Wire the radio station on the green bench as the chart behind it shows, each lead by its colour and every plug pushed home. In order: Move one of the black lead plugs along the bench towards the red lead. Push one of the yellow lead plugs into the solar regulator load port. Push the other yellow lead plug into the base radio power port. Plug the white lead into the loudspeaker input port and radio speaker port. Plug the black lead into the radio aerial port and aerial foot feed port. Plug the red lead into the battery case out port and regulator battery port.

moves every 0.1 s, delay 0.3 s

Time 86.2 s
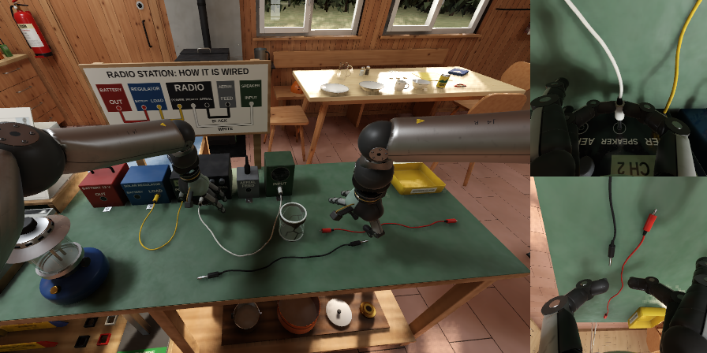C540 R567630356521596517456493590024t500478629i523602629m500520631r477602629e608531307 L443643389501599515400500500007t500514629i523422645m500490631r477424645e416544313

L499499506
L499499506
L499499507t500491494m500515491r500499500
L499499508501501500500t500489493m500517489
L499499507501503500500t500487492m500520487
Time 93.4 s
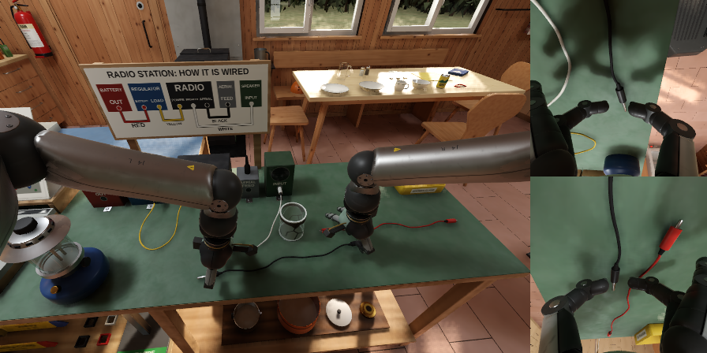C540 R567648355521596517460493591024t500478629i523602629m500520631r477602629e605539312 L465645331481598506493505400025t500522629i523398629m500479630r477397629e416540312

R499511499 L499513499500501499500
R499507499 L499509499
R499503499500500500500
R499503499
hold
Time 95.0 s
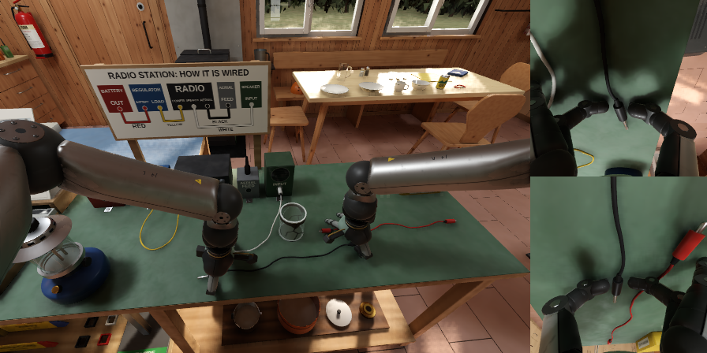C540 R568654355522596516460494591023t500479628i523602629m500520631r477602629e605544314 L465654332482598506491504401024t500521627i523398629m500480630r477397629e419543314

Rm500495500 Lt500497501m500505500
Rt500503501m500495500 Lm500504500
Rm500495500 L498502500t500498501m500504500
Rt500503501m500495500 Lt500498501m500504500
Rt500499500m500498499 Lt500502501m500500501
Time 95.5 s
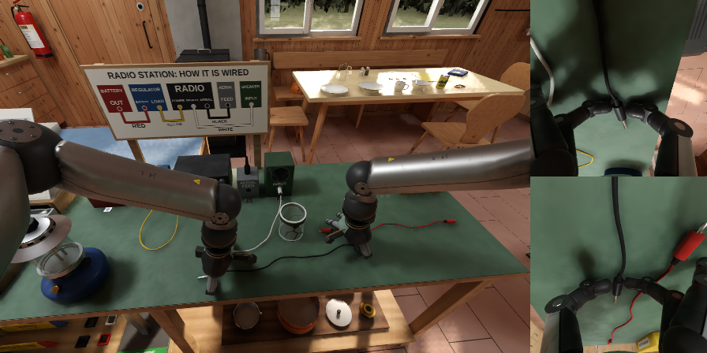C540 R568654355521596516460494591014t500482628i523602629m500514631r477602629e605544314 L464654332482598506491504401015t500518628i523398629m500485630r477397629e418543314

Rt500501499i500497503m500495496r500497503 Lt500499500i500501501m500504498r500501501
R500502500t500504498i500494505m500491494r500494505 Lt500496499i500505504m500507496r500504504
R500501500500500500500t500505498i500494505 Lt500494498i500506505m500510495r500508506
Rt500506498i500494505m500491496r500494505 Li500506505r500508506
Ri500494505r500494505 Li500506505r500506505
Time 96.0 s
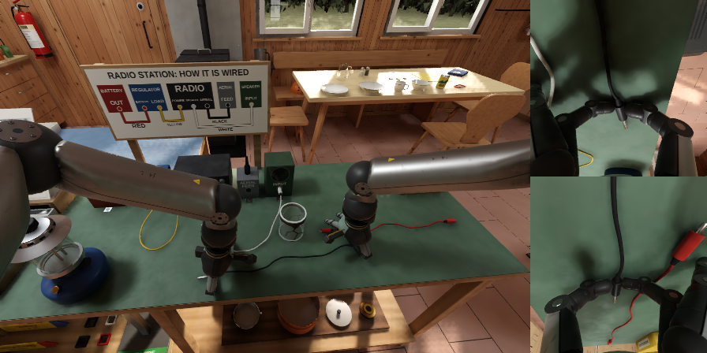C540 R567655355521596516460494591010t500483628i523602630m500511630r477602630e605544314 L464654332482598506491504401012t500517627i523398630m500488630r477397629e418543314

Ri500494505r500494505 Li500506505r500507505
Rt500506498i500494505m500491496r500494504 Li500506505
Ri500493505r500496503 Lt500494498i500506505m500509496r500507504
Ri500492506r500497502 Lr500507504
R500500498t500508496i500493505m500488493r500497502 L498501499t500493497i500507506m500511494r500506504
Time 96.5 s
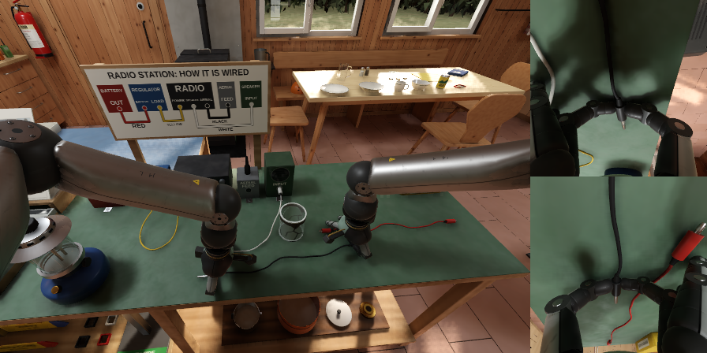C540 R567655355521596516460493591009t500483628i523597634m500510630r477592638e605544314 L464654332482598507491505401009t500516627i523400632m500490629r477408638e418543314

R500493498t500513493i500494504m500481488r500500499 L498495499t500488494i500508506m500518488r500506503
R501483498t500516490m500477483r500500499 L498487498t500485492i500508506m500523484
R500473498t500515491i500497502m500479485r500498501 L499476498t500486493i500507505m500521486r500503502
R498466498t500512494i500501500m500483490r500493504 L500468500t500489495i500507504m500516491r500505503
R496466496500497500500t500508496i500501499m500488494e501481494 L499469503500503500500t500493497i500506504m500511495r500506503
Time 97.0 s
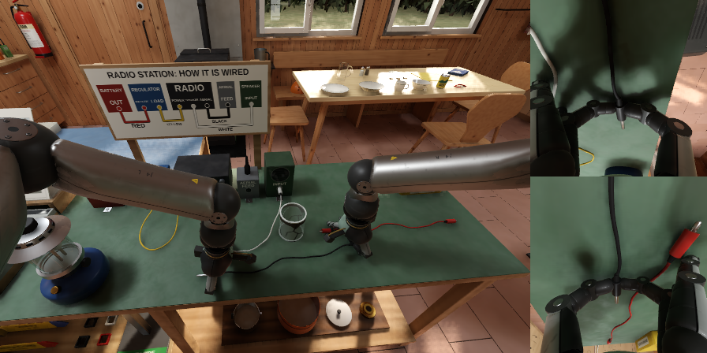C540 R568653355521596516460493591007t500484628i523590640m500509630r477588640e605543313 L464652331482598507491505401008t500515627i523406636m500490629r477416642e418543313

R492470492500494500500i500502499r500494503 L498475508500507500500i500505503r500502501e500483495
R487475488501490499500i500500499r500496502 L498484514499513500500i500505503r500500499e501486496
R484480485501485499500i500498501 L498492517498519500500i500502501m500512493r500500499
R482482483501483499500 L497497519498522500500t500492495m500513492r500501500
R481483482501483500500t500509495i500496502m500487492r500498500 L497498521499523500500t500490494i500501500m500515490
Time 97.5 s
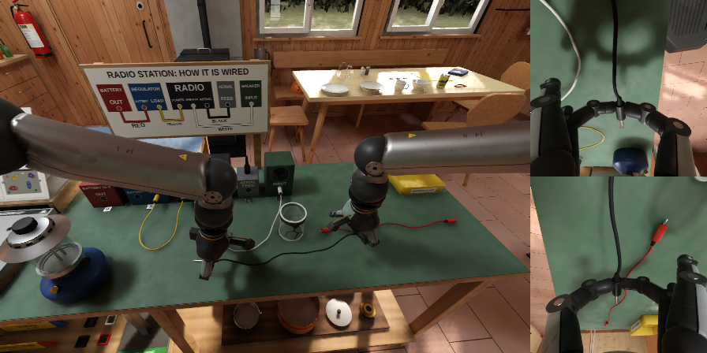C540 R565636353520596518454493588007t500484629i523588641m500509631r477581644e608534309 L464638334482598508483505402008t500515628i523414642m500490630r477421645e415533310

R479483483501482500500m500488493 L498499521499523500500t500488493m500518488
R479484484501483499500m500487492r500498500 L498499521499522499500t500487492i500502501m500520486
R478485486501483499500i500497501m500488493 L497499521499522499500t500486491i500503501m500522485e500497499
R476486489501483500500t500508495i500497501 L496499522499523500500t500484490m500524483e502495499
R476488492501483500500t500509495i500497501m500487493 L497499521500523500500
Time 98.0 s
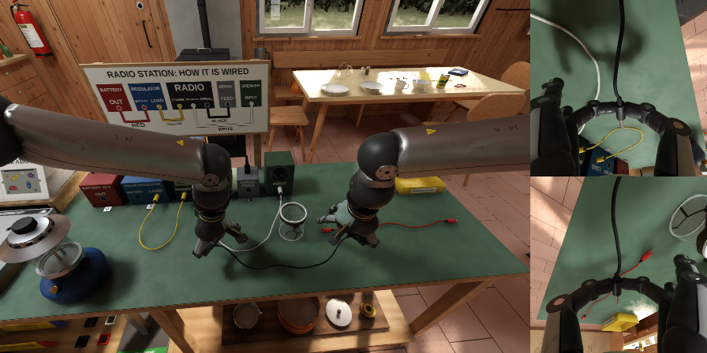C540 R555626344513596526428491569007t500484629i523583643m500509631r477578645e609528306 L463636346486598511444501417007t500515628i523417643m500490630r477422645e415530309

R476490494501483500500i500497501m500488493e490491503 L498499521499523499500i500503501
R474492497501483500500 L498499521499522499500i500502501
R472493500501483500500 L498499522499522499500
R471494503501483499500 L497500521499523500500
R471495505501483500500 L498500520499523500500
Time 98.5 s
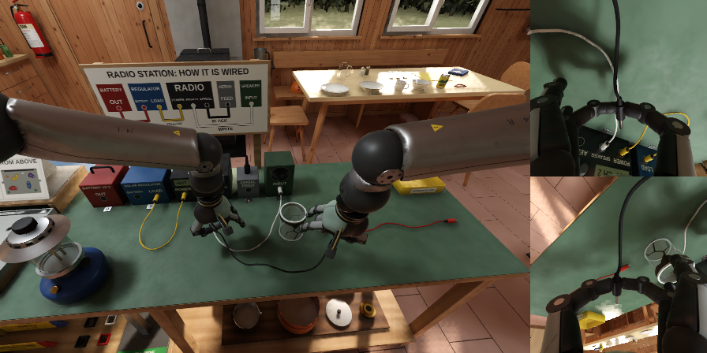C540 R542620340504595531409491541007t500484629i523578645m500509631r477577645e605523306 L462636358493599513414501448007t500515628i523421645m500490630r477422645e415529309

R471496505501482500500 L498500519499522499500e503509504
R471496505502482500500 L498501518500520499500e503510504
R470496506502483500500 L498503519500515500500e506513505
R471496506501483500500 L498505520500509500500e511518508
R476496505501486500500 L498509522500504500500t500486491m500521485r500501500e514519508
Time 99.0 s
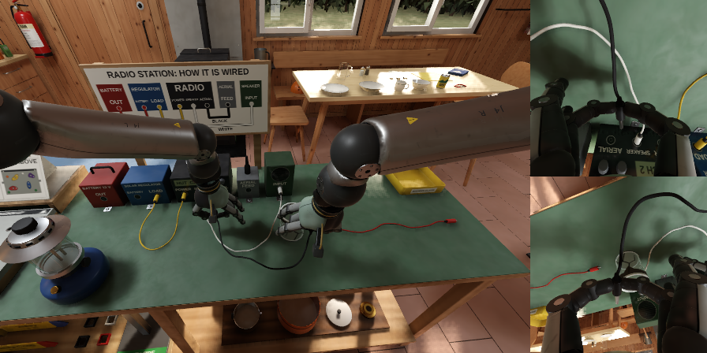C540 R526618342494594533401491509007t500484629i523578645m500509631r477577645e598522310 L461636370499599512401501488007t500515628i523422645m500490630r477422645e417531310

R482498504501489500500 L498513522t500489494i500502501m500517490r500503501
R490499501 L498512518t500493496i500503501m500511494r500504501
L499508514i500502501r500501501
L500504507r500499500
Li500499499
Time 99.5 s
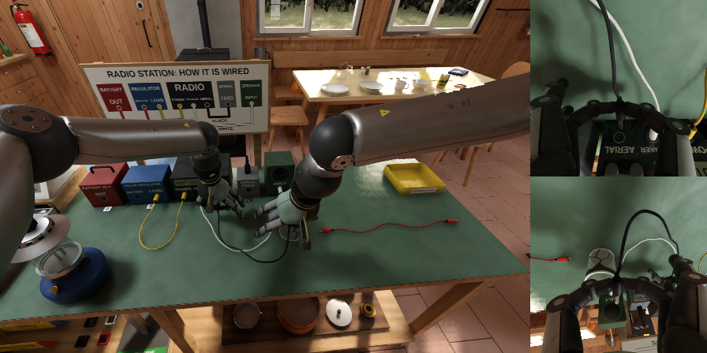C540 R513616345486594532402491482007t500484629i523578645m500509631r477577645e591521314 L460641382501599512400501501007t500515628i523423646m500490630r477424645e423538313

hold
hold
hold
L499498503501502500500
L499497508502503500500
L500497510502504500500e505509502
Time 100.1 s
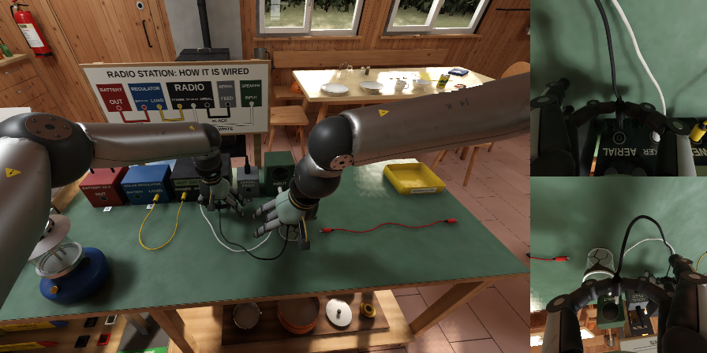C540 R513616345486594532402491483007t500484629i523578645m500509631r477577645e591521314 L460643385501599512400501501008t500515628i523424645m500490630r477424646e427542315

L500498509501504500500e505510502
R499499499500499500500 L500499506501502500500e506509502
L500499504e506509502
L499499503e507508502
L499499503e507506502
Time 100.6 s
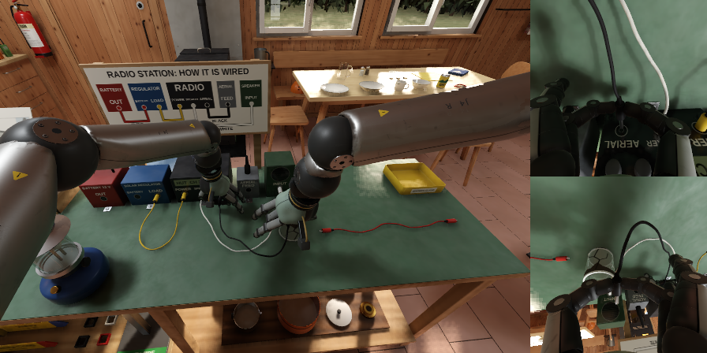C540 R513616345486594532402491483007t500484629i523578645m500509631r477577645e591521314 L459642389502599514400501506008t500515628i523424645m500490630r477424646e428544315

L499500504e508506502
R500499499 L499499505e510504501
Re499500499 L499499506
L500498506
L499498507t500492495i500499500m500513492r500499499
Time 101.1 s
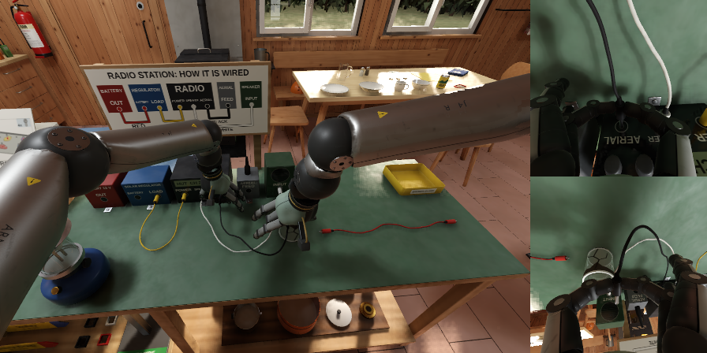C540 R513617345486594532402491482007t500484629i523578645m500509631r477577645e591522314 L459644392502599515400501507008t500515628i523424645m500490630r477424646e430547316

L498499509t500490494m500516490
Rm500489494 L498499509500501500500t500489493m500518489
L499499508500503500500t500487492m500520487
L499498508500503500500t500486491m500522485e517512501
L499498509500503500500t500485490m500524483e519514501
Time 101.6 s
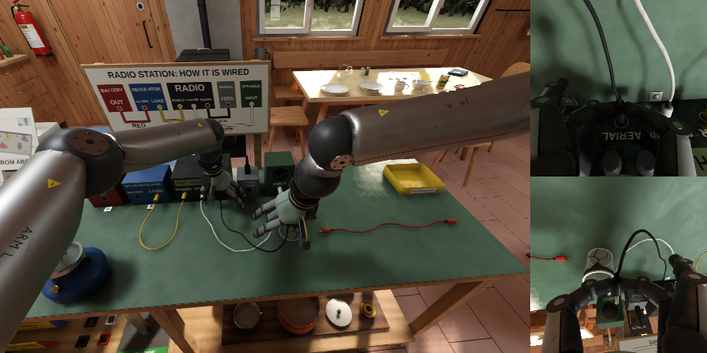C540 R513616346486594532402491482007t500484629i523578645m500509631r477577645e591521314 L459643396502599515400501506008t500515628i523423645m500490630r477423645e435548317

L499498510e520514500
L499498509e520513500
L499497506501501500500m500524483e515510500
L499497506
L499497506
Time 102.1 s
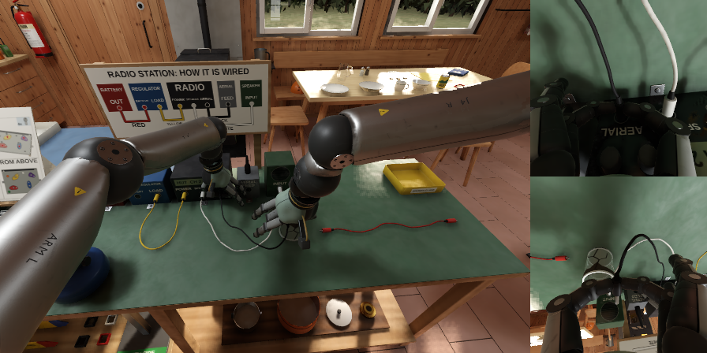C540 R513615346486594532402491482007t500485629i523578645m500510631r477577645e591521314 L459642399502599513401501511007t500515628i523422645m500490630r477423645e442552317

hold
hold
L499499501
L499499497
L500499497
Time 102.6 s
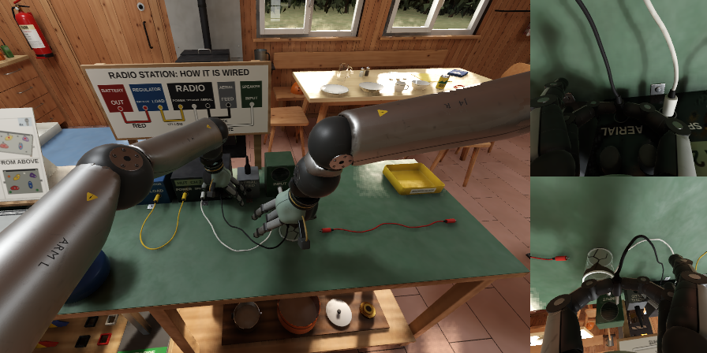C540 R513616346486594532402491482007t500485629i523578645m500510631r477577645e591521315 L459643400502599513401501511007t500515628i523422645m500490630r477423645e444555318

hold
L500498498
hold
hold
R499500500 Lt500488493m500519488
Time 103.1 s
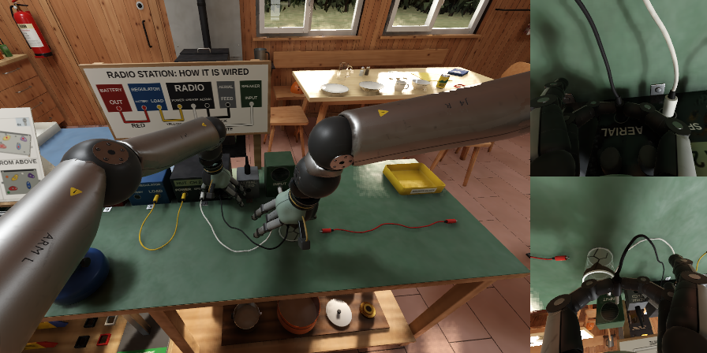C540 R513616346486594532402491482007t500485629i523578645m500510631r477577645e591521314 L459643399502599514401501511007t500515628i523422645m500490630r477423645e440552317

R498500501 Lt500496498m500507497
R498500501 Lt500501500m500501500
R498500501 L500499498m500500499
R498500502 Lt500501499m500500499
R497500502 Lm500500499
R497500502 Lt500503500i500497499m500497500r500497499
